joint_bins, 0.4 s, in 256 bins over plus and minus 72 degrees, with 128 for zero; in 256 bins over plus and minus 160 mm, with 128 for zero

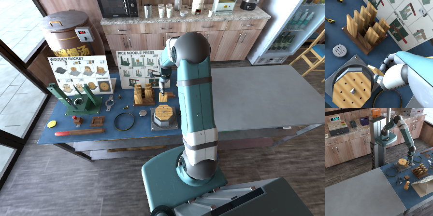R joints 7 35 100 45 3, 529 -42 177, -59 11 -80, 79 -14 -60, 4, tips 19 55 118, 22 72 100, 5 75 106. Torso joints 654. Base. Head -19 56. Camera 7 149 835, 53 -19 -82, -33 -94 0

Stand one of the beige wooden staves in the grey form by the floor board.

128 130 129 124 128 0 128 128 128 128 128 128 128 128 128 128 128 128 128 128 128
